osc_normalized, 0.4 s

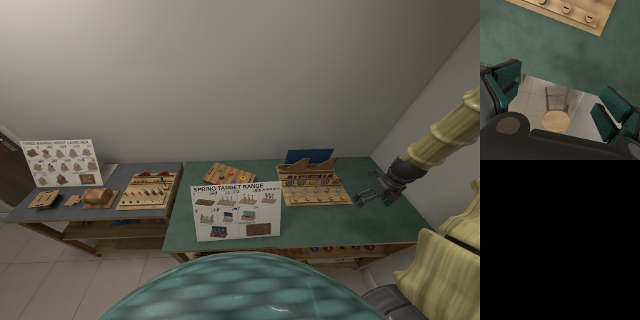R 448 -607 1031, 0 0 -100, -2 -100 0, 111. Base. Camera 131 -8 1665, 70 -5 -71, -8 -100 0

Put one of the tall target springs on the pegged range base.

[0.385, 0.427, -0.126, -0.009, -0.018, -0.051, 0.38, 0.000, 0.000, 0.000]
